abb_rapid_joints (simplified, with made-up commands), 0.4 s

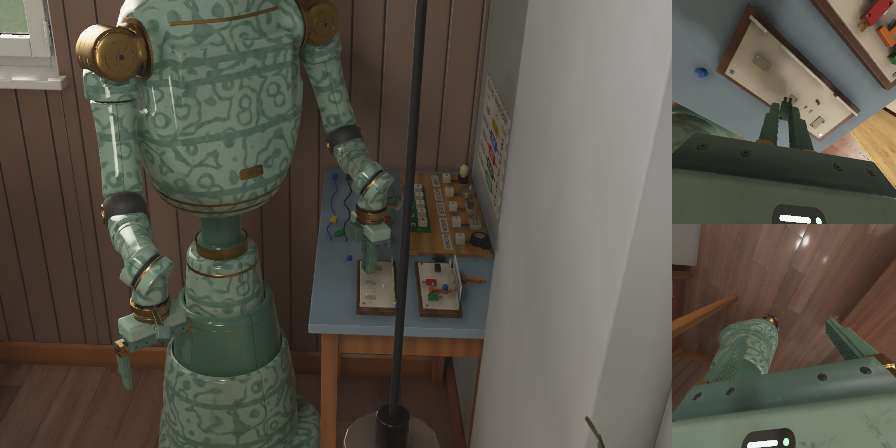R joints 9 4 17 94 138 126 119, 372 -360 61, 0 0 -100, 0 -100 0, 110. L joints 3 18 -25 106 59 -122 -34, 322 192 57, 0 -1 -100, 97 -25 0, 14. Torso joints 463. Base. Camera 1459 -831 972, -69 56 -47, 62 78 2
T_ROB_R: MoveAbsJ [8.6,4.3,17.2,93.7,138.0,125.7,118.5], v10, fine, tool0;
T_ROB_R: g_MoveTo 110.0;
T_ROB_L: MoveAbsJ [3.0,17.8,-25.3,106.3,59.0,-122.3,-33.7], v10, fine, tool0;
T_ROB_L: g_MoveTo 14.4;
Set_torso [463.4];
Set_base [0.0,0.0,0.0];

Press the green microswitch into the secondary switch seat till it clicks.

T_ROB_R: MoveAbsJ [8.5,4.3,17.2,93.8,138.0,125.8,118.5], v10, fine, tool0;
T_ROB_L: MoveAbsJ [11.3,17.0,-31.0,99.2,60.6,-120.4,-48.4], v150, fine, tool0;
T_ROB_L: g_MoveTo 0.0;
Set_base [0.1,0.0,0.0];
